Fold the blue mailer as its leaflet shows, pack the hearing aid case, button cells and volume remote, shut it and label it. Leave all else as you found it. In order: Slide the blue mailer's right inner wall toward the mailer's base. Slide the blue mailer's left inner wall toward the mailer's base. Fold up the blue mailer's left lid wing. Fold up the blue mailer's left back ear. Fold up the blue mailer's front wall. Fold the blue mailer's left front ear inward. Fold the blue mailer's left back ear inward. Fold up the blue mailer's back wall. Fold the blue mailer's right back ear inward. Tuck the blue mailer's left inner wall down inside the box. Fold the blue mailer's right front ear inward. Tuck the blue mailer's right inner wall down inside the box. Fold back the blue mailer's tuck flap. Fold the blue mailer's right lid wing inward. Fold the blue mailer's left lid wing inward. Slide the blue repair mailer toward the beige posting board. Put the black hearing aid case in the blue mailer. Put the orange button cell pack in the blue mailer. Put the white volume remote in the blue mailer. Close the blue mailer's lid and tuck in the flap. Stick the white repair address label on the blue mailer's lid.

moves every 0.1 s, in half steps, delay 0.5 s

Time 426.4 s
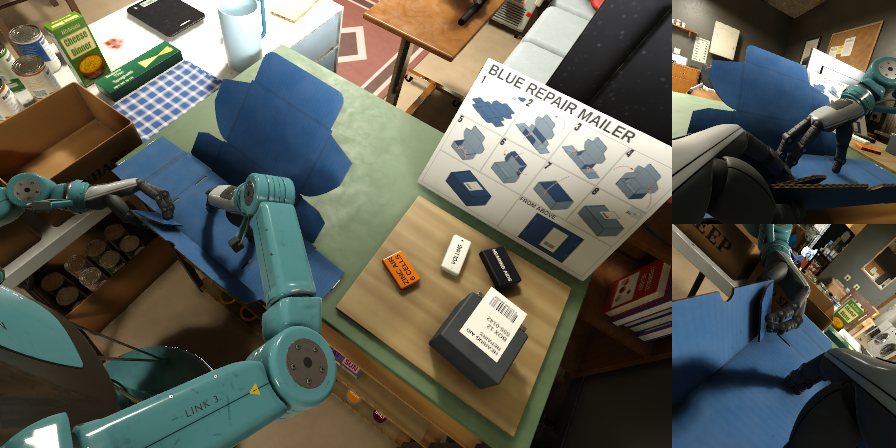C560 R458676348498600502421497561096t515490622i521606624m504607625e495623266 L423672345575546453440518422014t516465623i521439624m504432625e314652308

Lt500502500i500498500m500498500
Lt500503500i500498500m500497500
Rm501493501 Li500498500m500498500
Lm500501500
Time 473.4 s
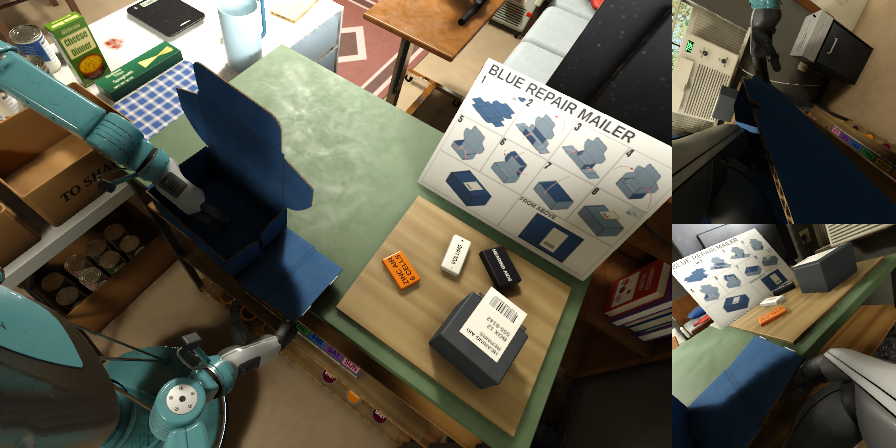C560 R479677302495545589598520495084t515497625i521596626m504596625e478634195 L445676355527592527424504565060t511487624i519412625m504412625e354600378

R465454557523456463500t500487499i501510498
R467466555515456470500i501504499
R473476549507460474500
R479484541501464480500i501500500
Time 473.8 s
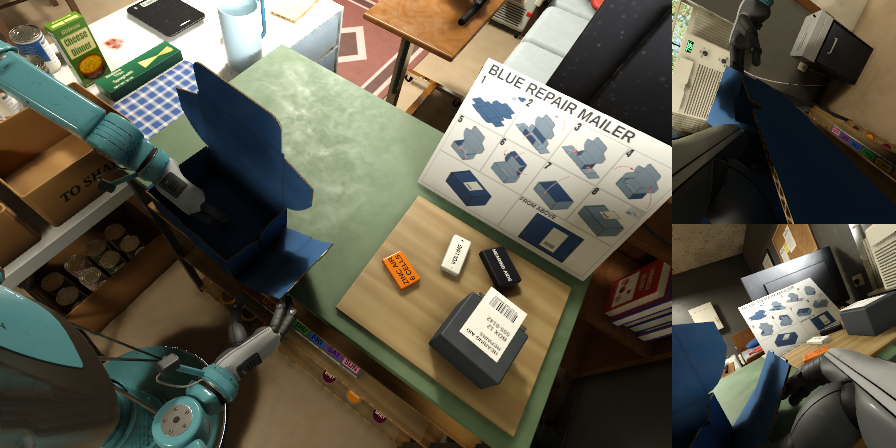C560 R478664302489534593598489515055t515517626i520585627m504589625e481628191 L445676355527592527424504565060t511488624i519412625m504412625e354600378

R489492524498478488500i500499500
R498498510i500498500
R500502502500498500500i500497500
R502502502
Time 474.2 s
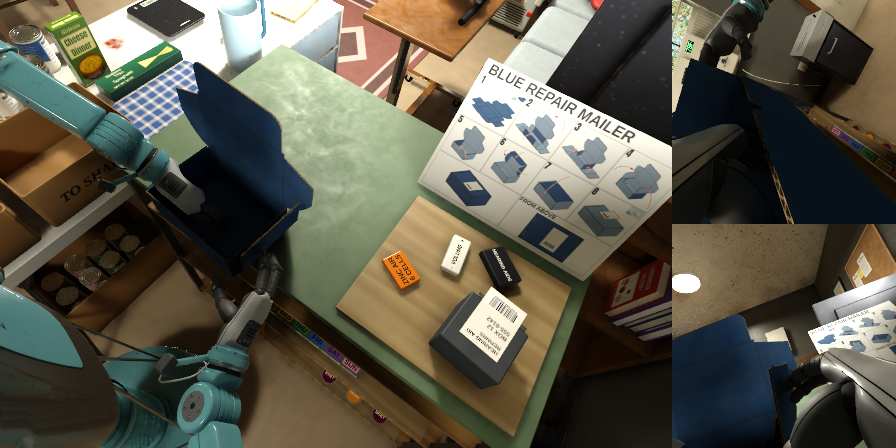C560 R469653314465524591579456542078t515501625i521597625m504593625e485629197 L445676355527592527424504565060t511487624i519412625m504412625e354600378

Ri500497501
Ri500497501
R498500506498494494500t500503500i500495501m500497500
R492498510492484486500t500507501i500492501
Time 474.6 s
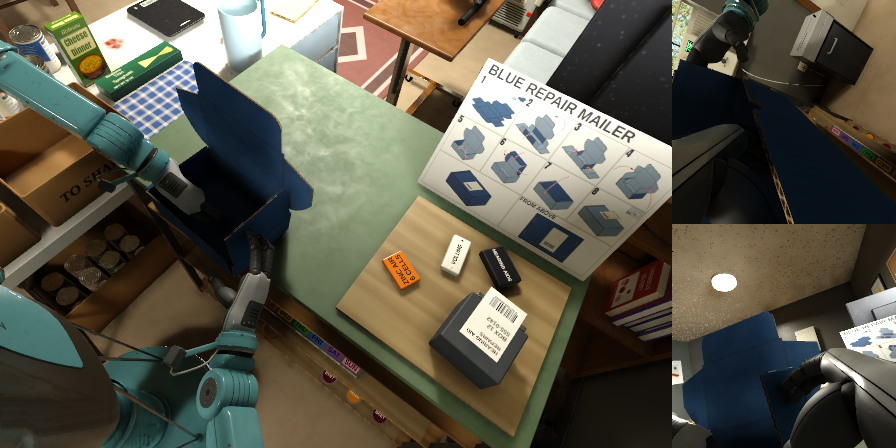C560 R466652318456527585570451552078t515501625i521596624m504593625e489628201 L445676355527592527424504565060t511487624i519412625m504412625e354600378

R488496514489476478500t500516500i499487500m500495499
R488496514487474474500t501527498i499481499m500491499
R490498514485476476500t502531494i499478497m500488498
R494498512485482480500t499490500i501506500m500500501
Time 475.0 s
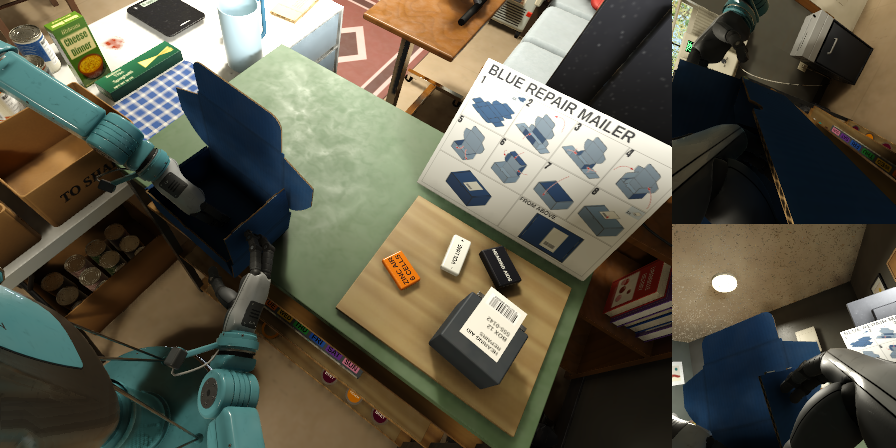C560 R466652318455527585569451553077t515501625i521593625m504593625e489628201 L445676355527592527424504565060t511487624i519412625m504412625e354600378

R496500510486486484500t499479501i501515500e510490508
R498502510484488484500i501519500e512490510
R494500512484486484500i501512500e525478521
R492498512486484484500t500498500i501506500
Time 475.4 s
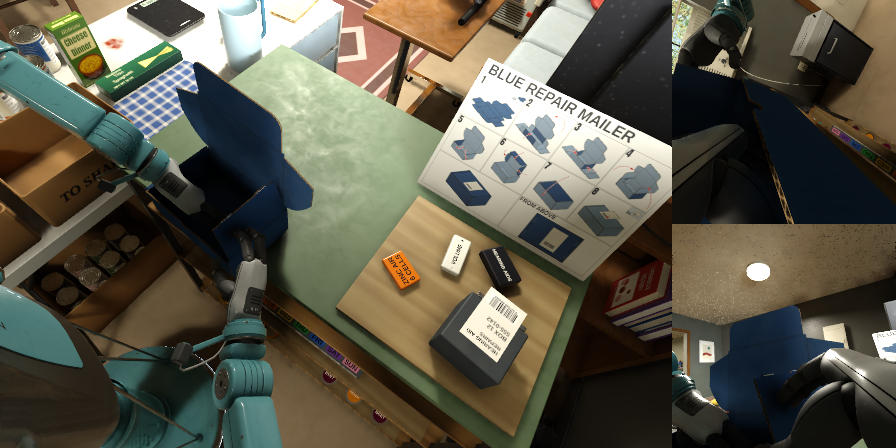C560 R464651320448541574552446566042t516523624i520577625m504584624e494624203 L445676355527592527424504565060t511488624i519412625m504412625e354600378

R496502510486486482500t500496500i500502500m500504500
R498504510483486480500i499498500
R498504510483486480500i499497500m501505500
R498504510483486480500
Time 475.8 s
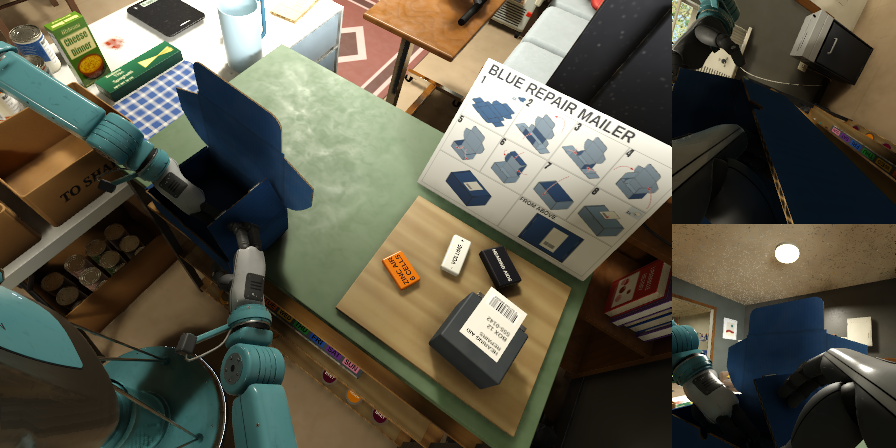C560 R463652321446555564538448577063t515509624i521589625m504586625e497621205 L445676355527592527424504565060t511488624i519412625m504412625e354600378

R498506510483484478500
R498508510483480472500
R498508510481478468500
R498510512481476466500
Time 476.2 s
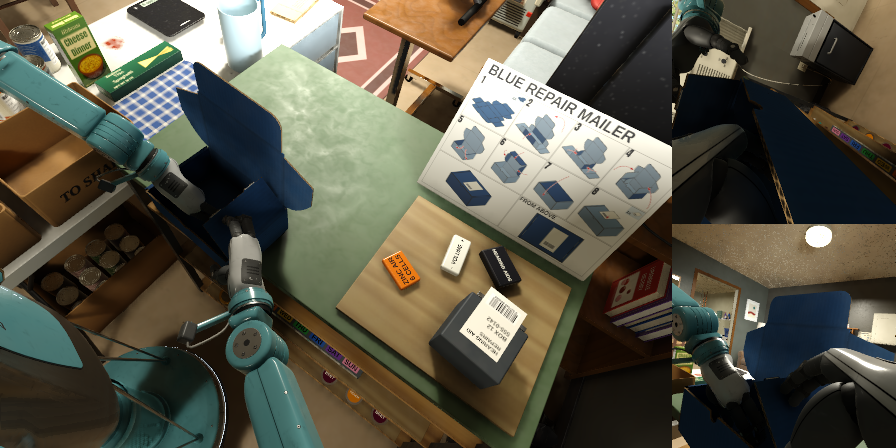C560 R462652322448568552523453585070t515505624i521592625m504588625e506610213 L445676355527592527424504565060t511488624i519412625m504412625e354600378

R500516514485468460500m500501501
R504522516489458454500t500502500i500497501m500499501e491404604
R508526516493454456500t500503500m500499500e482426594
R508528516495456464500t500511500i500492500m500497500e482458572
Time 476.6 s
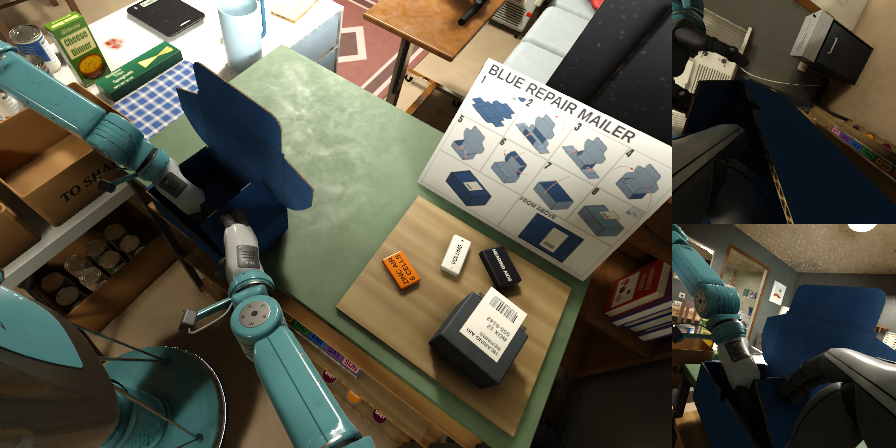C560 R461653323456582538505460592070t515505624i521590625m504590625e513596225 L445676355527592527424504565060t511488624i519412625m504412625e354600378

R506528516501458474500t501519499i500488499m500494499e489494544
R506528516504462482500t501519498i500487499m500493500e499522520
R508524512504470488500t500495500i500503500m500497500e504536500
R506522510506476492500t499492501i500503501m500496501e506544490
